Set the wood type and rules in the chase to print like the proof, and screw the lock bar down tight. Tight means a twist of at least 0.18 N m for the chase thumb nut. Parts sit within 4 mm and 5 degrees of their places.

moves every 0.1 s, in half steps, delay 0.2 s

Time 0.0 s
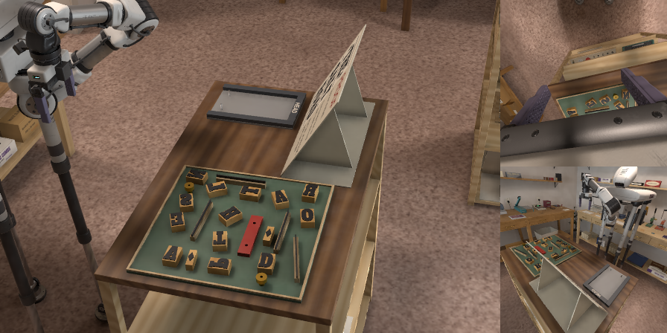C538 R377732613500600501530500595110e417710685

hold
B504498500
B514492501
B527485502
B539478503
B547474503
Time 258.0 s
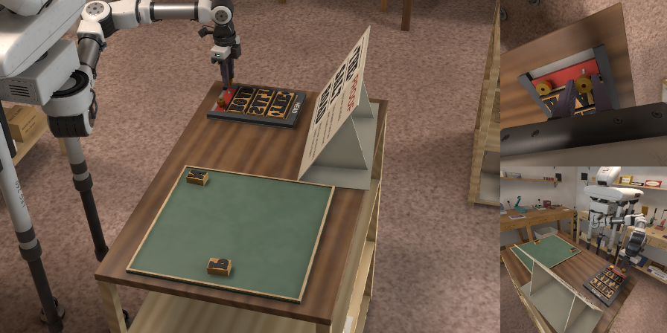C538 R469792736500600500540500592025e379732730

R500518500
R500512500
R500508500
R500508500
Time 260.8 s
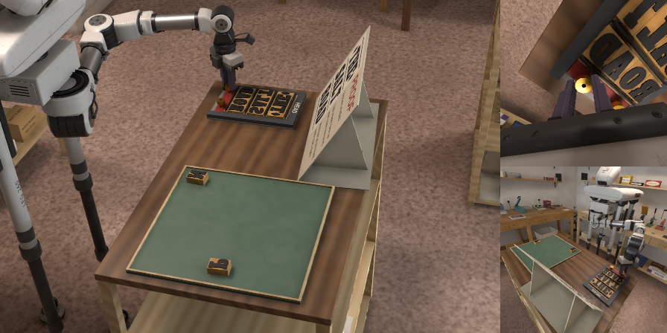C538 R469799736501600500562500421025e379744733

R497502504503606501490
R497502504503604501500
R497502504503604501500
R496502502503600501500
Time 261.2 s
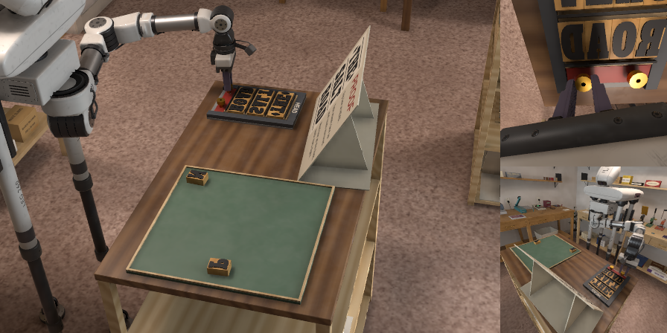C538 R469799736501600500479500402024e379746734

R496502502503578501500
R496500502501552502500
R496500502501538502500
R496500502501534502500
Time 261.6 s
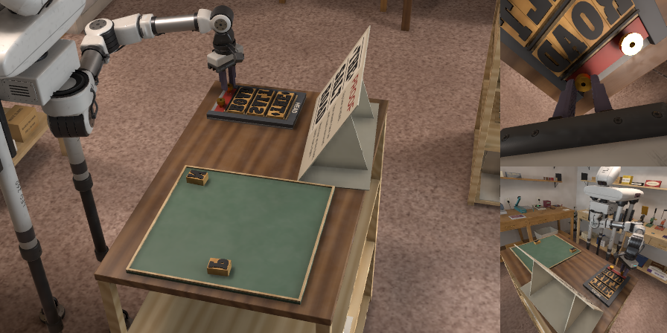C538 R469799736501600500425501434023e379748734

R496500502501534502500
R496500502501540502500
R496500502503564501500
R496500502503586501500
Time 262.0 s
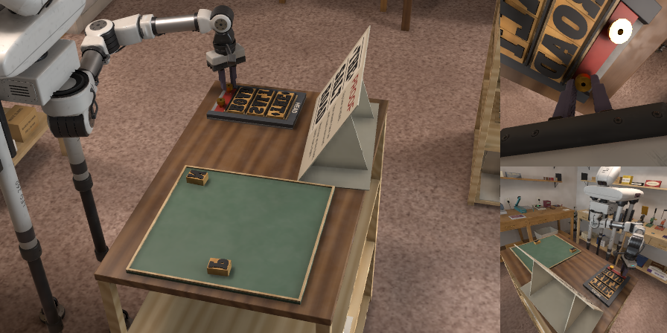C538 R469799736501600500410501456023e379748734

R496500500501574502500
R496500500501550502500
R496500500501538502500
R496500500501536502500
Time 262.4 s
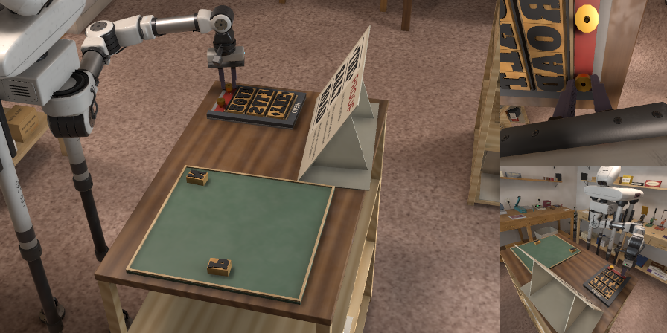C538 R469799736501600500400501506023e379749734

R496500500501534502500
R496500500501540502500
R496500500503564501500
R496500500503590501500
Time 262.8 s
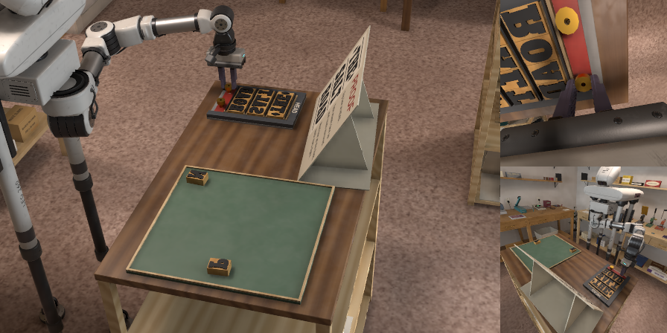C538 R469799736501600500405501532023e379750734

R494500501502602504500
R494500501502598504500
R494500501501562502500
hold
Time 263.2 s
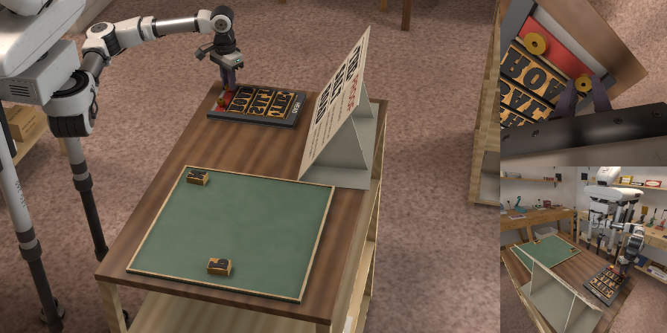C538 R469799736501600500444501583023e379751734

R494500501501504502500
hold
R500498500500500500500
hold
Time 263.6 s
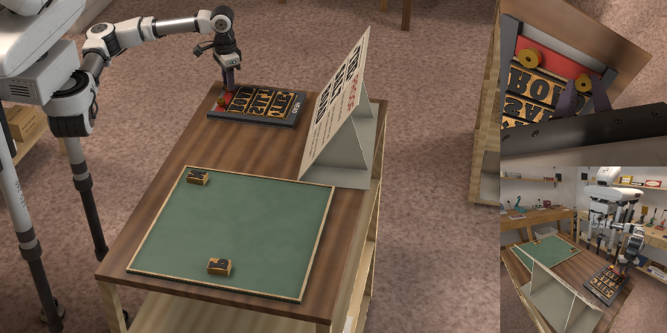C538 R469799736501600500460501592023e379751734

hold
hold
R498500501500498500510
R498500501500500500508
R498500501500500500500
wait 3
